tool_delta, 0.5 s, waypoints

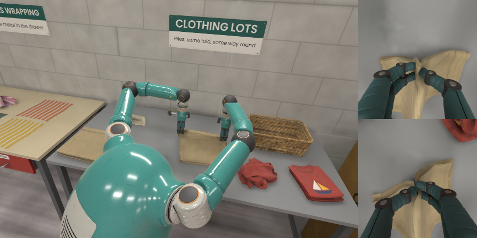R 282 702 962, 2 100 5, -19 5 -98, 0, tips 0 -9 145, 12 5 145, -12 10 146. L 45 699 1013, 1 100 6, 19 -6 98, 2, tips 0 10 144, 12 -10 144, -12 -8 146. Base. Camera 828, 2 52 85, 100 -4 0

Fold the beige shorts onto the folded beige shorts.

R501496427515501500500t500524486i500482490m500480490 L500504428485500500499t500478487i500514493m500518490
